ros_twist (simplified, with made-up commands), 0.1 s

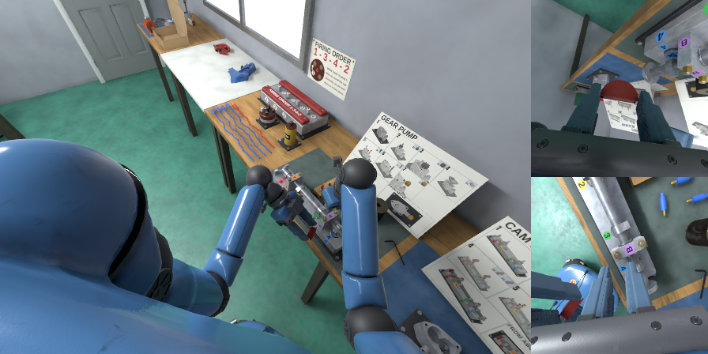R 536 56 217, 20 12 -97, 74 -67 7, 20. L 440 93 182, 0 -76 -65, 100 0 1, 47. Base. Camera 93 33 847, 54 32 -78, 51 -86 0

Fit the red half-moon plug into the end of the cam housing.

right_twist: {linear: {x: 0.000, y: 0.000, z: 0.000}, angular: {x: 0.00, y: 0.00, z: 0.00}}
right_gripper: {position: 0.020}
left_twist: {linear: {x: 0.000, y: 0.000, z: 0.000}, angular: {x: 0.00, y: 0.00, z: 0.00}}
left_gripper: {position: 0.037}
cmd_vel: {linear: {x: 0.045, y: 0.153}, angular: {z: -0.12}}
